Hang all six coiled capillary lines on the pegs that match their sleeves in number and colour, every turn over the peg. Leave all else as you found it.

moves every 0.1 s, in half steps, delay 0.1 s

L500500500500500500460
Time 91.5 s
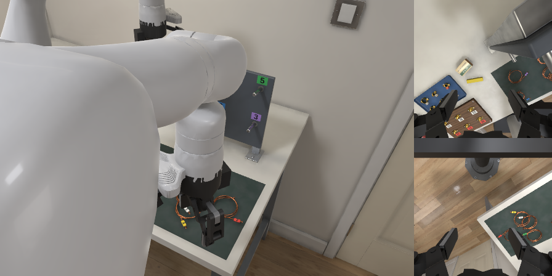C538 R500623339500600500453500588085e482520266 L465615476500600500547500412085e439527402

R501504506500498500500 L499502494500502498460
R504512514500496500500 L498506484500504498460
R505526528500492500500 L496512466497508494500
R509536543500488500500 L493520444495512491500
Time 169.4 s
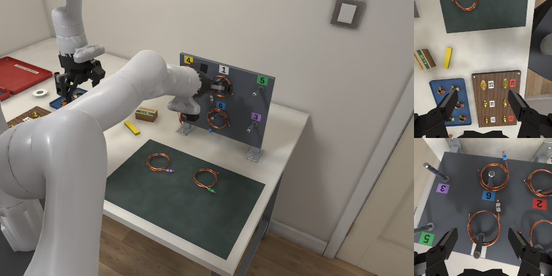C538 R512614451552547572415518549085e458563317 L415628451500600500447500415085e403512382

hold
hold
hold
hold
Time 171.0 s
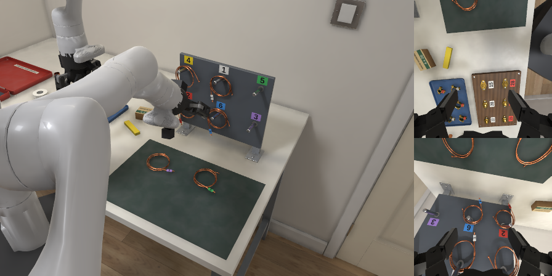C538 R492631437533573560407513536085e462555313 L415628451500600500447500415085e403512382

R436588485472490521500
R434584486472490521500
R446572488476492517500
R459556491482492514500
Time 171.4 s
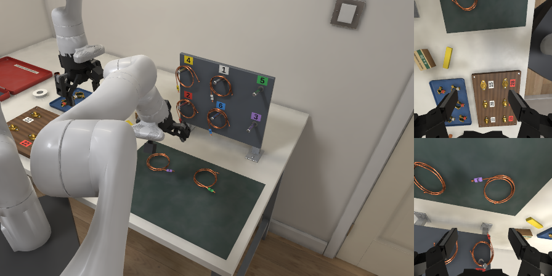C538 R477650434516588544404505526085e467568321 L415628451500600500447500415085e403512382

R473538493487494510500
R485522496493498505500
R492510499
hold
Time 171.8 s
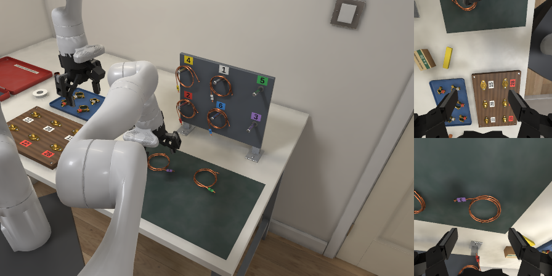C538 R470658432509593535402501522085e468578326 L415628451500600500447500415085e403512382

hold
hold
R500514500
R500528500
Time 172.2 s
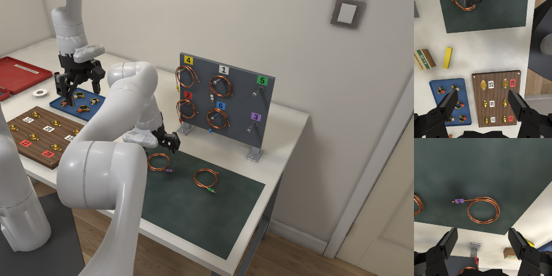C538 R469659432508593535402500522085e468579326 L415628451500600500447500415085e403512382

R500544498
R500546500
R498536500
R500520500
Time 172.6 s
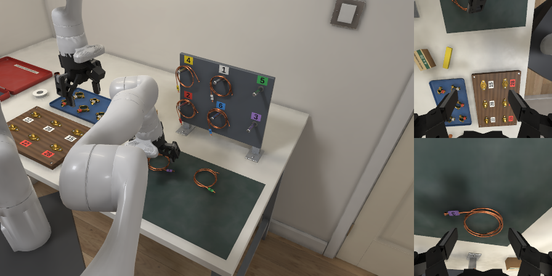C538 R469668432508593535402500522085e468581327 L415629451500600500447500415085e403512382

R500506500
R500502500
hold
R500500500500500500481
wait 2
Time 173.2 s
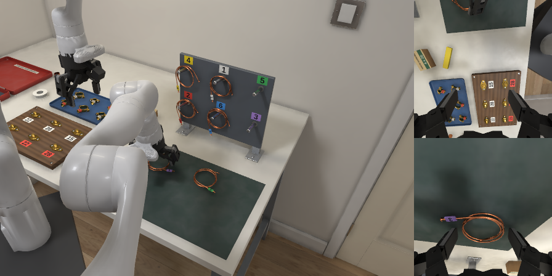C538 R469670432508593535402500522085e468582327 L415628451500600500447500415085e403512382

hold
hold
hold
hold
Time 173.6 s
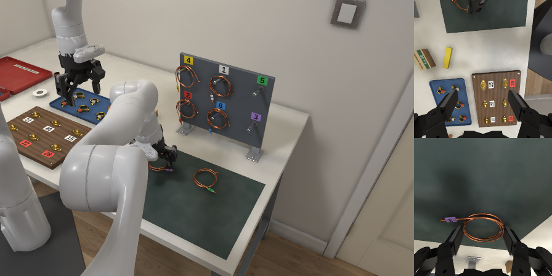C538 R469670432508593535402500522069e468581327 L415628451500600500447500415085e403512382

hold
R500502500500500500496
R500496500
R500482500502500500500
R506462501506502497500e492462485
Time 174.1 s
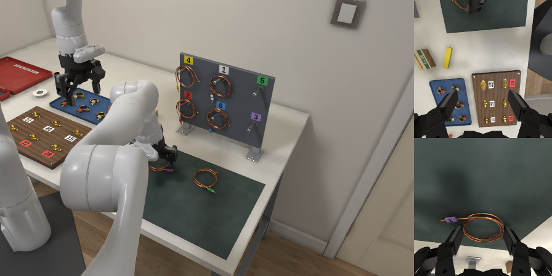C538 R469670432508593535402500522069e468581327 L415628451500600500447500415085e403512382

R518440500512504497500e491434473
R534444494515504494500e504422463
R549464490519506492500e518424462
R557480487521506491500e524434463
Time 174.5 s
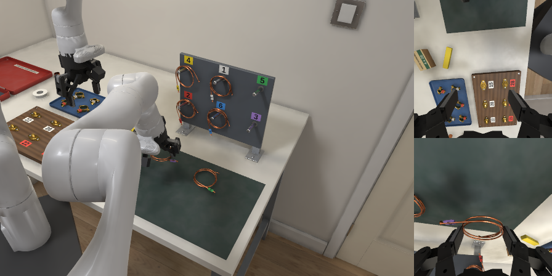C538 R473659432512590542403501524069e468569321 L415628451500600500447500415085e403512382

R557480487521506493500e524442463
R559474489523506493500e514446464
R565478486525506491500
R569482484525506489500
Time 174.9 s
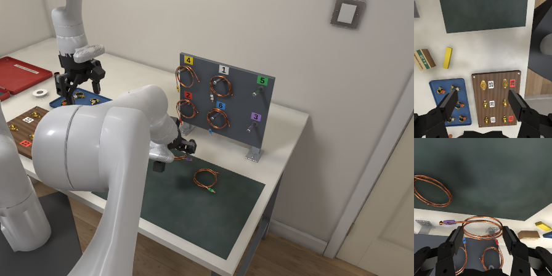C538 R486654429519581556404502529069e472556313 L415629451500600499447499415085e403512383

R567478486525506491500
R565476488523506491500
R567480486523508491500
R565480486525508491500
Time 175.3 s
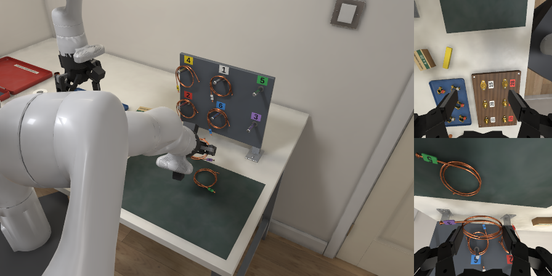C538 R501650426527568569406503534069e467550309 L415628451500600499447499415085e403512383

R563476488525508489500
R569476488525508489500e438536518
R573476487527508489500e450546524
R576476493529508489500
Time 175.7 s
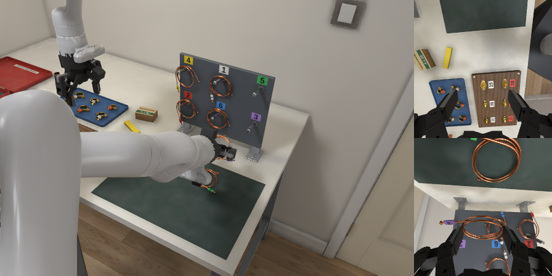C538 R515645423535552578408502540069e453553310 L415628451500600499447499415085e403512382

R568478510529508489500
R557480523527508489500
R538488530519506492500
R520494530513504494500
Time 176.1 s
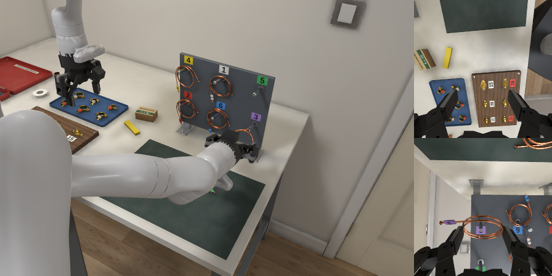C538 R531640424543533584411500545069e447566317 L415628451500600500447500415085e403512382

R508498517
R501502506
hold
hold
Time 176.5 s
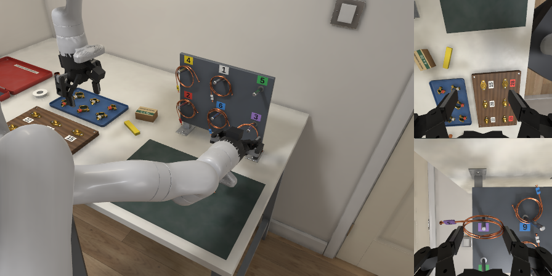C538 R533639428545527585411500546069e446573320 L415628451500600500447500415085e403512382

hold
R507502511
R513504525
R520510534
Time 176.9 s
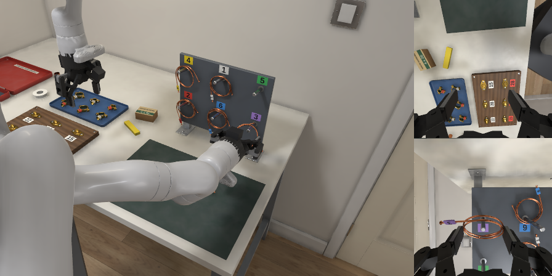C538 R534639429545527585411500546069e446573321 L415628451500600500447500415085e403512382

R518512536
R513516523
R503516510500500498517
R500514502
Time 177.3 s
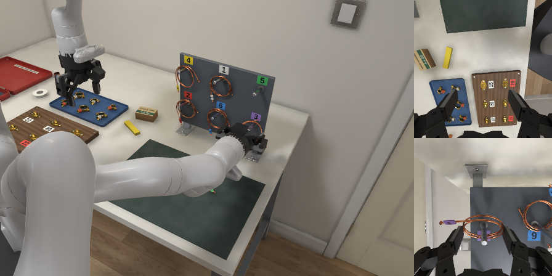C538 R538641435545527585412500547069e451578324 L415628451500600500447500415085e403512382

R500506500
hold
hold
hold
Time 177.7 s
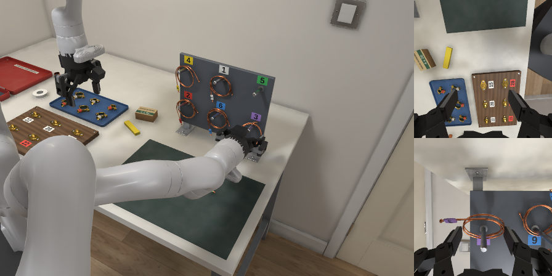C538 R538643436545526585412500547078e450580324 L415628451500600500447500415085e403512382

R500502500
hold
hold
hold
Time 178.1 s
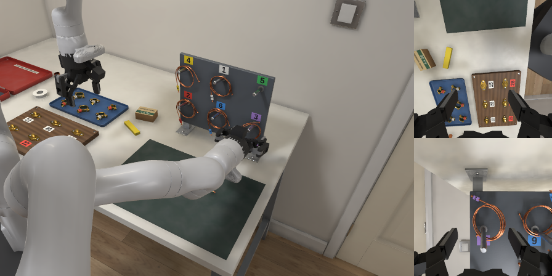C538 R538643436545527585412500547085e450580325 L415628451500600500447500415085e403512382

hold
hold
hold
R500500498
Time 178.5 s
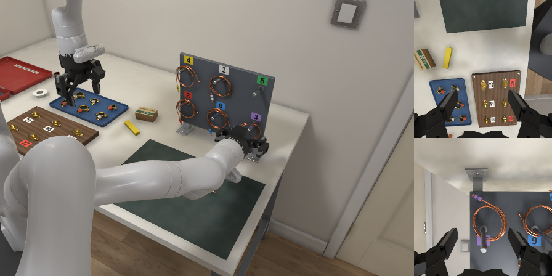C538 R538643436545526585412500547085e450580325 L415628451500600500447500415085e403512382

R497498490498500502500
R490494481495502505500
R480490468489502509500
R470492455482504514500
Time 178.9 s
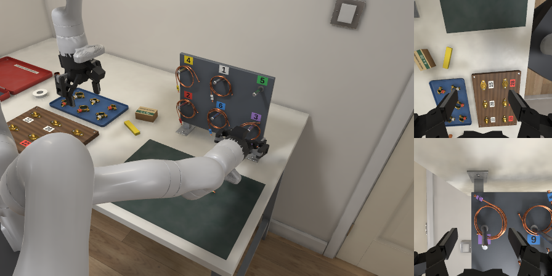C538 R537643433545529584412500547085e450577323 L415628451500600500447500415085e403512382

R470498455476506517500
R464508466474508519500
R467516476472508519500
R470518485474506517500
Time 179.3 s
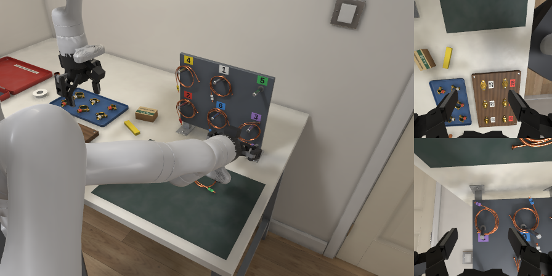C538 R530643425544547577414497551085e454559314 L415628451500600500447500415085e403512382

R475514491476506517500
R471520491474506517500
R475518491476508517500e550492496
R473520491476506517500e539504503
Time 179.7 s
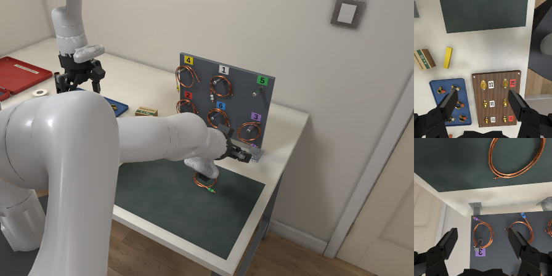C538 R524647422541563566417497555085e466551310 L415628451500600500447500415085e403512382

R471524489474506519500e537512510
R471526489474506519500
R471522491476506519500
R473522491476506517500
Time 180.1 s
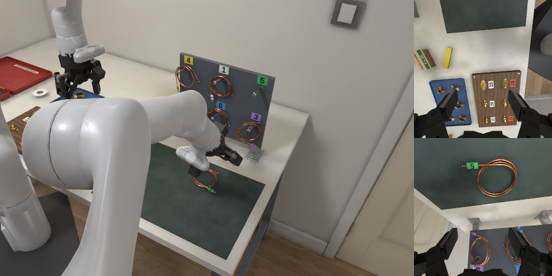C538 R518651420535579550420497560085e474553312 L415628451500600500447500415085e403512382

R475524491476506517500
R475524493478506517500
R475522493478506515500
R477518495479506513500
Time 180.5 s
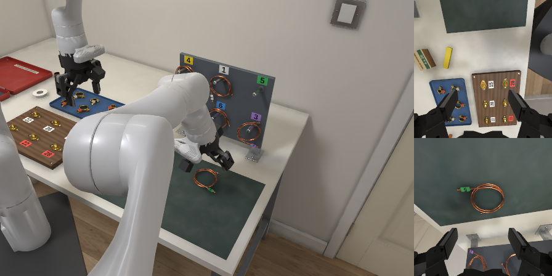C538 R511656418525591532424498565085e479562317 L415628451500600500447500415085e403512382

R479518494483506512500
R491512495491504507500
R498508498496502502500
R498502500498500502500
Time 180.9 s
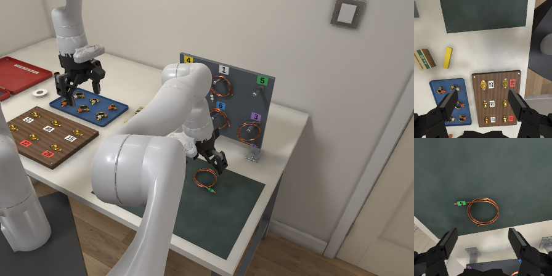C538 R507659416518596520427500568085e482574323 L415628451500600500447500415085e403512382

hold
hold
R500500502
hold
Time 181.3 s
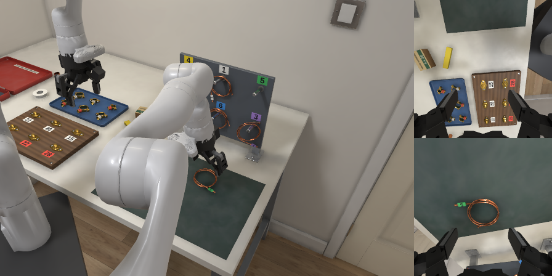C538 R507659416517597519427500568085e482575323 L415628451500600500447500415085e403512382

R500502500
R500512500
R502524502
R502538502
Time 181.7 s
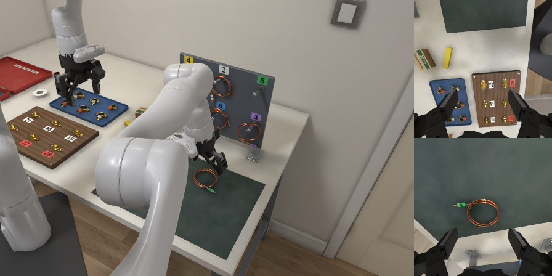C538 R507660416517597519427500568085e482575323 L415628451500600500447500415085e403512382

R502548500
R500540500
R500524500
R498508502
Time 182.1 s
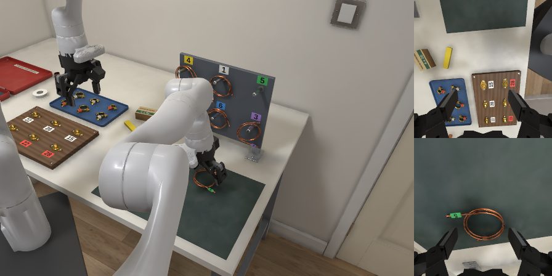C538 R507669416517597519427500568085e482578325 L415629451500600500447500415085e403512382

hold
hold
R500500500500500500481
hold
hold
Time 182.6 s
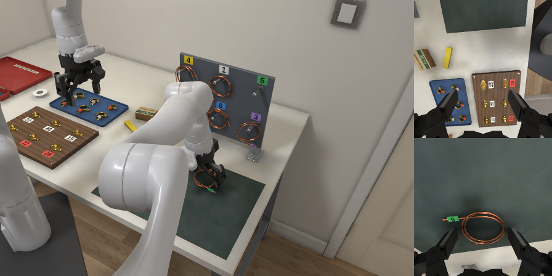C538 R507670417517597519427500568085e482579325 L415628451500600500447500415085e403512382

hold
hold
hold
hold
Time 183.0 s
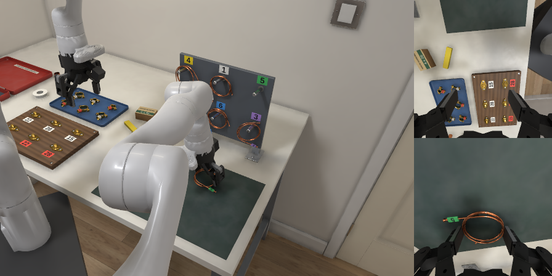C538 R507670417517597519427500568069e482578325 L415628451500600500447500415085e403512382

R500502500500500500497
hold
hold
R500488500502500500500
R500472500504502498500
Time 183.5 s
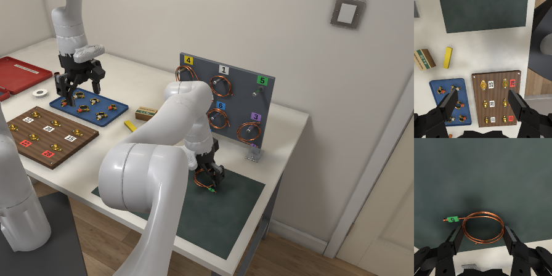C538 R507670417518597519427500568069e482579325 L415628451500600500447500415085e403512382

R504444503509504495500
R508428503513506492500
R521426504521510487500
R527430505526512483500
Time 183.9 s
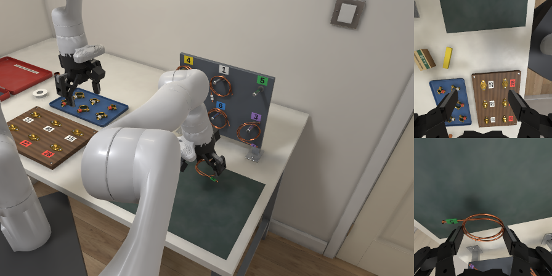C538 R509658417523594526429498571069e480569321 L415628451500600500447500415085e403512382

R529430503530514482500
R531426504530514482500e445438458
R531428504530514482500e439452465
R529430505530516480500e438464469
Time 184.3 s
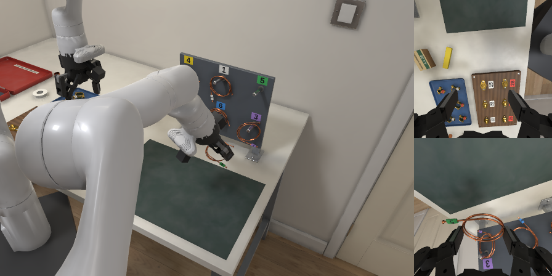C538 R514644418536584541435491576069e471553312 L415628451500600499447499415085e403512382

R533428504530516480500e435476476
R531428506532514480500
R531430504532514480500
R529432505530514480500
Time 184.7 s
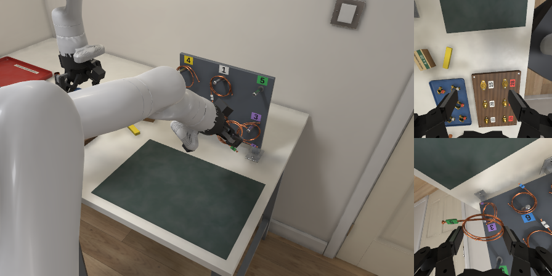C538 R522627419554564555443480580069e457548306 L415628451500600499447499415085e403512382

R531430508530516480500
R532436514530516480500
R529450527528512483500
R528466535522510485500
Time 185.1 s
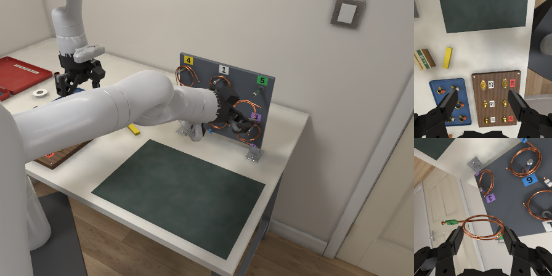C538 R529612421567543560448469580069e442552306 L415628451500600500447500415085e403512382

R522482532515508488500
R511494525509506491500
R506498513
R501502506502500498500
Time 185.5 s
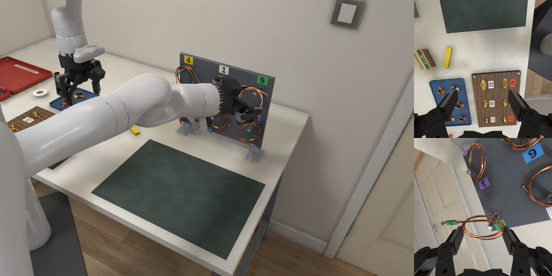C538 R533608428573532560450464579069e437564312 L415628451500600500447500415085e403512382

hold
hold
hold
hold
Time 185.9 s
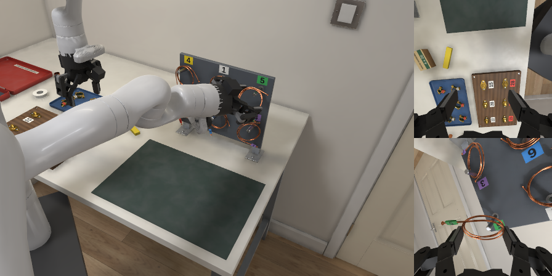C538 R533608428573532561450464579069e436565313 L415628451500600500447500415085e403512382

R509498509
R515498520
R520504534
R515512543
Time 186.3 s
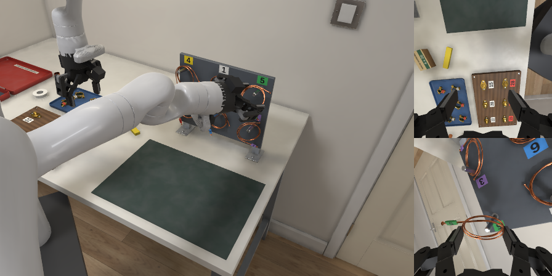C538 R535608431573531560450464579069e439566314 L415628451500600500447500415085e403512382

R512520531
R506520515500500500517
R501514506
R498506502
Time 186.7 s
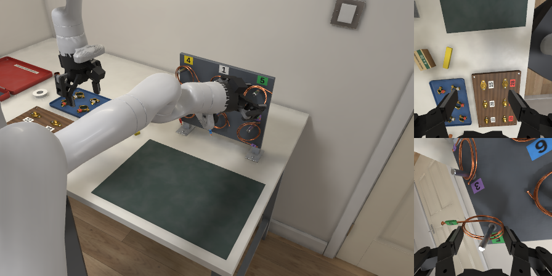C538 R538612437573532560450465579069e445571319 L415628451500600500447500415085e403512382

hold
R500502500
hold
hold
